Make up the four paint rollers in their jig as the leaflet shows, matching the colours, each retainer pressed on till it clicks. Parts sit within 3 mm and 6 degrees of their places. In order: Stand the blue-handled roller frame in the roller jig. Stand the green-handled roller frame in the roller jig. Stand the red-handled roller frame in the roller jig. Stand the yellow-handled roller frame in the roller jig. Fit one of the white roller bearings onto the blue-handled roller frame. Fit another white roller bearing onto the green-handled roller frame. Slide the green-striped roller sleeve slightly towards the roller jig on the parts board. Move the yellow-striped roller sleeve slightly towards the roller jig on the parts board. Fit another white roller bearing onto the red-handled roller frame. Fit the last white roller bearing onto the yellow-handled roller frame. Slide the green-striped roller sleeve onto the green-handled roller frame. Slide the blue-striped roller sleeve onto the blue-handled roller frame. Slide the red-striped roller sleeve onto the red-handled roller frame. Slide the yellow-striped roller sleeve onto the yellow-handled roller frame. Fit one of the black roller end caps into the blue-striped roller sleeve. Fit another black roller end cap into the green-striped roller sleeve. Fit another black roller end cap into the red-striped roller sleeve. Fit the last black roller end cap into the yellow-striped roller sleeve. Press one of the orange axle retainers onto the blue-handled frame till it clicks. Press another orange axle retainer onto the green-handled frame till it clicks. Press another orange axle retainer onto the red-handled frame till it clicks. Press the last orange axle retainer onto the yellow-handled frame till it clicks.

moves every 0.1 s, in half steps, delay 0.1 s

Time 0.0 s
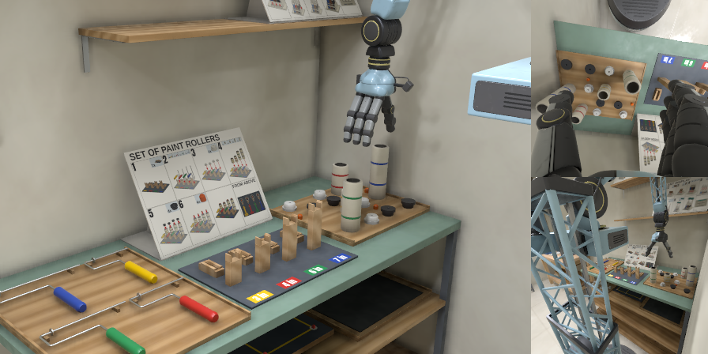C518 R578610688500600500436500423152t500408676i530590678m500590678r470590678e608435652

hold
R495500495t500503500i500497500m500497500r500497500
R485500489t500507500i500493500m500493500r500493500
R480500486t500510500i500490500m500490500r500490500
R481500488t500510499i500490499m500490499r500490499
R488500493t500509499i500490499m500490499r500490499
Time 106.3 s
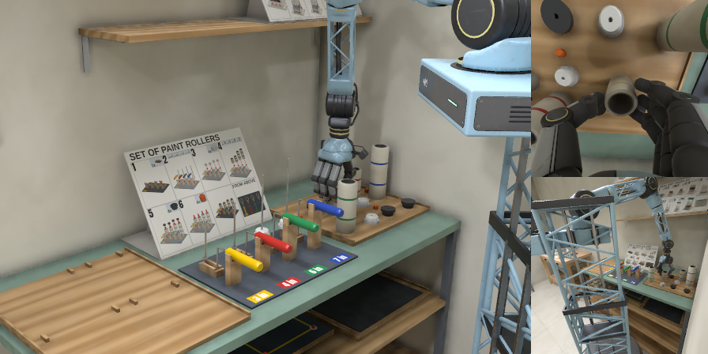C518 R557666717500600500430500428055t500462676i530533677m500540679r470533678e554491671

Rt500494500m500503500
Rm500500499
Ri500502501m500498500
Rm500498500
R500488500
R500470500
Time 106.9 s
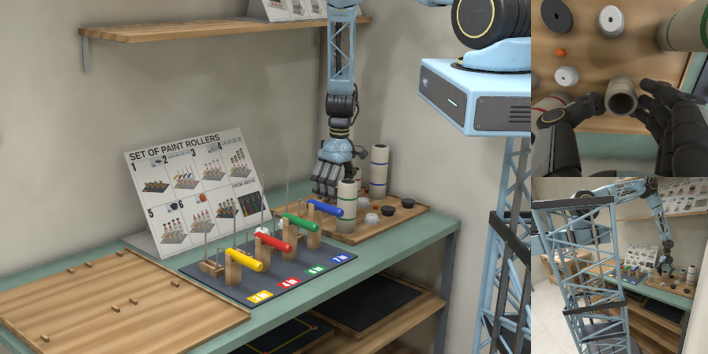C518 R557666717500600500430500428064t500456676i530542678m500543678r470541678e554490671

R505448497500506500500
R514430488500514500500
R522422482500524500500e502428473
R532424478500532500500e501430471
R535430475498536500500e504436472
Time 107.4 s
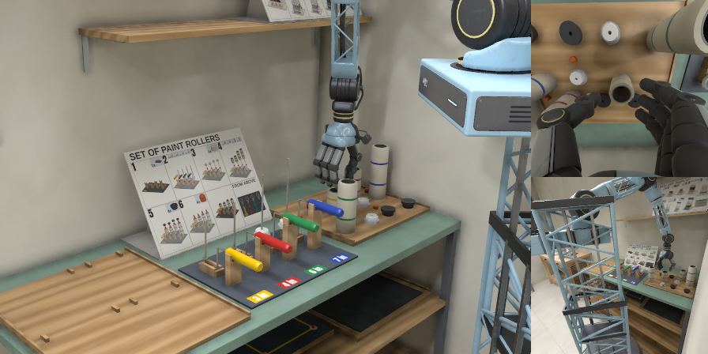C518 R560652715499600500423500436063t500456676i530542678m500542678r470541678e556477667

R535438475498536500500
R537448475500536498500
R537456475500538498500
R535466473498538500500
R537480475498536500500
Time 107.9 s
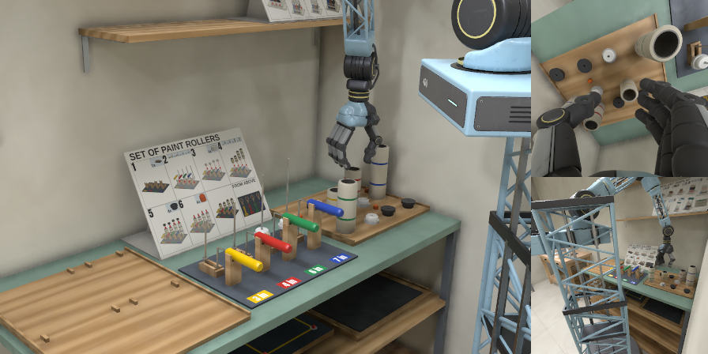C518 R569636708499600501406500466063t500456676i530542678m500542678r470541678e558462660

R537496475498536499500
R535506475500536498500e505500503
R531514476500534500500e510504508
R528518481500530500500e515508513
R523518484500522500500e513510513
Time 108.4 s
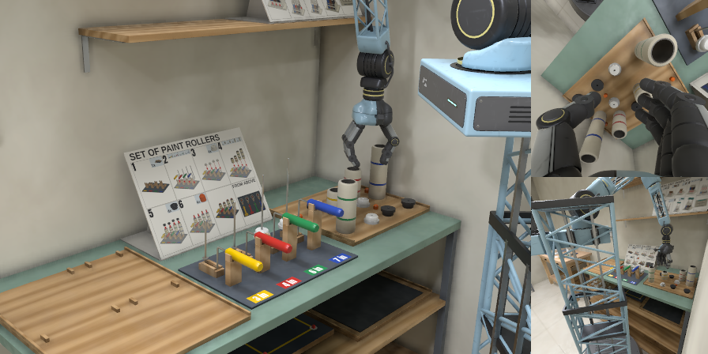C518 R579635701500600500400500502063t500456676i530542678m500542678r470541678e562459661

R514514490500514500500e511508512
R506510492500508500500
hold
hold
hold
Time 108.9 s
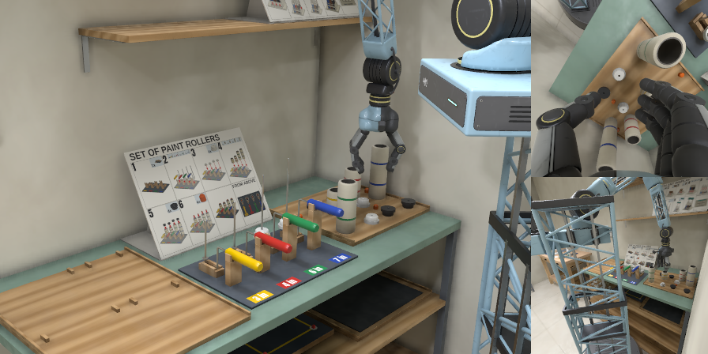C518 R582638699500600500401500512063t500456676i530542678m500542678r470541678e564460663

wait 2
R500516500t500504500i500496500m500496500r500497501
R500534500t500505500i500495500m500495500r500496501
R500558502t500505500i500495500m500495500r500495501
R500576502t500505500i500495500m500495500r500495500
R502586501t500503499i500498499m500498499r500498499
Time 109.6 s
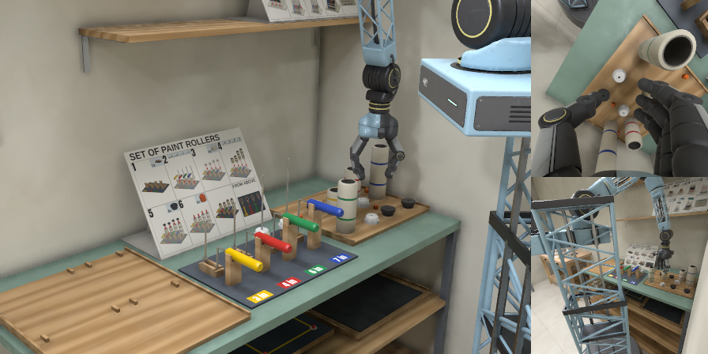C518 R582647700500600500401500512055t500460676i530537678m500538679r470537679e568470670

R500584502t500507499i500496499m500496499r500496499e528570540
R500572500t500501500i500499500m500499500r500499500e524562533
R500556500t500503500i500498500m500498500r500498500e527548526
R500538502t500499500i500501500m500500501r500501500e523532519
R502524500t500499500e520520514
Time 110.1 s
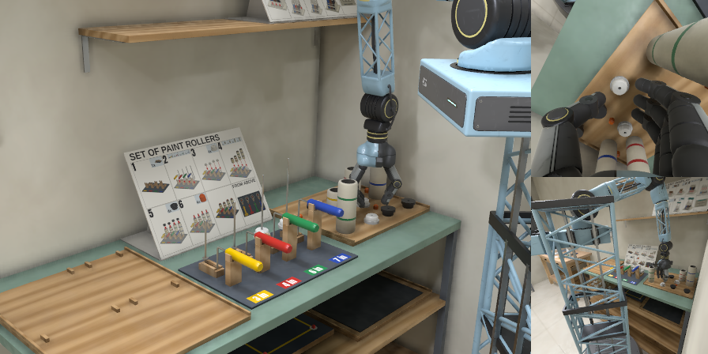C518 R582666700500600500401500511047t500464675i530534678m500535678r470534678e572484677

R500510500i500501500r500501500e516508508
Re514502505
Rm500500499
hold
hold
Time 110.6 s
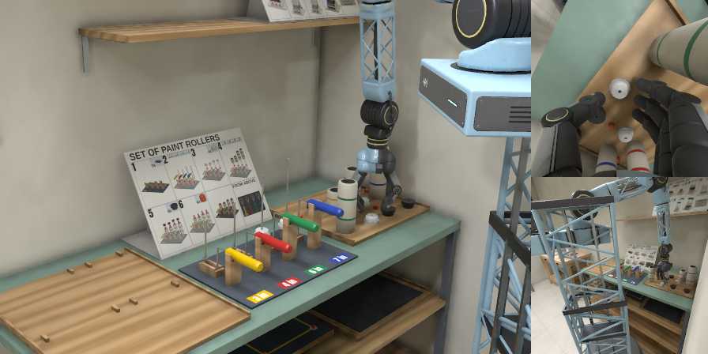C518 R583669700500600500401500512048t500463675i530535678m500535679r470535678e574486678

R500518498
R500536498
R500538500
R498528500
R498514499500500500500
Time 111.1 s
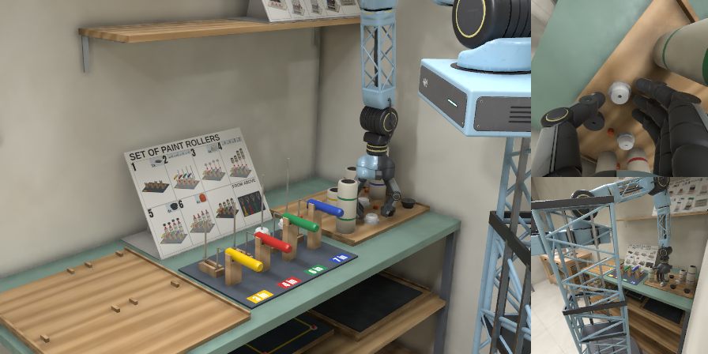C518 R583675700500600500401500512048t500463675i530535678m500535678r470535678e576491680

hold
hold
Rt500501500i500499500m500499500r500499500
Rt500504500i500495500m500495500r500495500
Rt500508500i500492500m500492500r500492500
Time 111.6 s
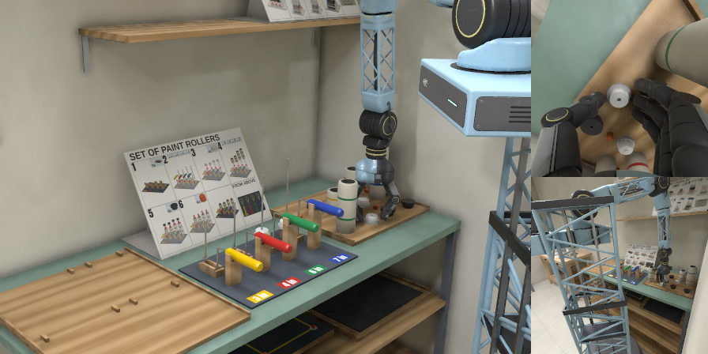C518 R582677700500600500401500512048t500463675i530535678m500535678r470535678e576493681

Rt500500501i500501500m500501500r500501500
Rt500503500i500499500m500499500r500499500
Rt500501500i500499500m500499500r500499500
Rt500505500i500495500m500496500r500495500
Rt500505500m500496500
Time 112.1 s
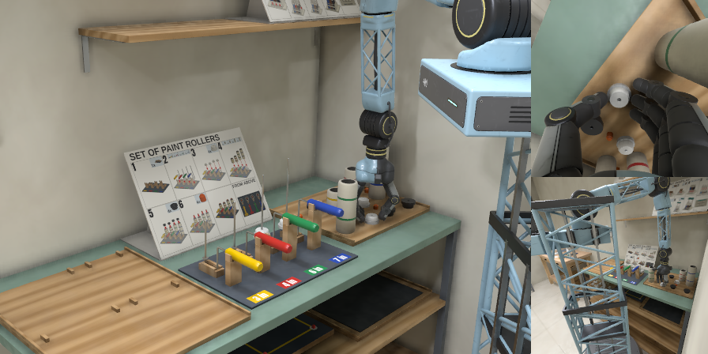C518 R582677700500600500401500512038t500468676i530530678m500530678r470530678e576493681

Ri500496500m500496500r500496500
Ri500499500m500499500r500499500
Rt500504499i500499500m500498500r500499500
Rt500507498i500498499m500496499r500498499
hold
Rt500507498i500497499m500494499r500497499
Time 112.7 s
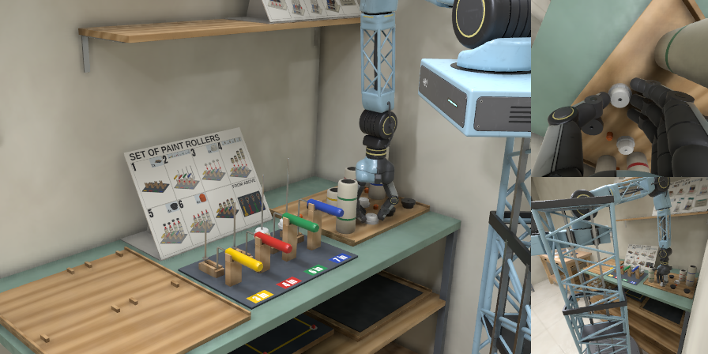C518 R582676700500600500401500512032t500473676i530526678m500528678r470526678e576493681

hold
Ri500498500m500493498r500498500
Rm500492498
R500498500
R500480500t500505499
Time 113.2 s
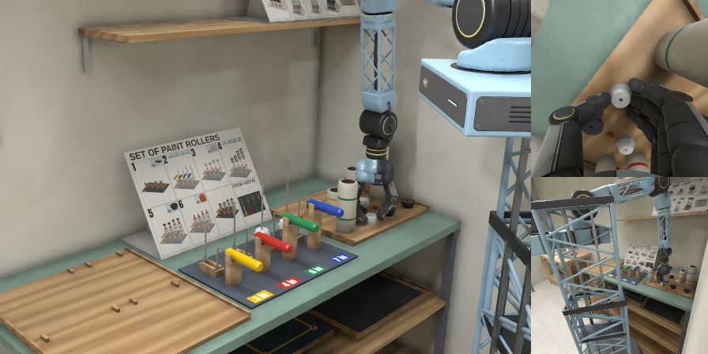C518 R582676700500600500401500512031t500474675i530523677m500528678r470523677e577493681

R500456500t500504499
R500426500m500493498
R500404498m500494499
R498392499t500503499
R492390494498498500500i500501500r500501500e444410439
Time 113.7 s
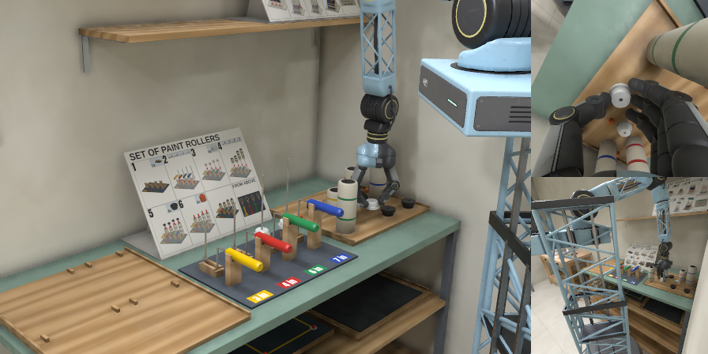C518 R582662700500600501401499512031t500474675i530522677m500528678r470522677e573480676

R485392489498496500500m500493498e436414431
R476394485500494498500e439418426
R462400478500490498500e440422422
R452406472498488499500
R438418466498484499500t500505499i500499500r500499500
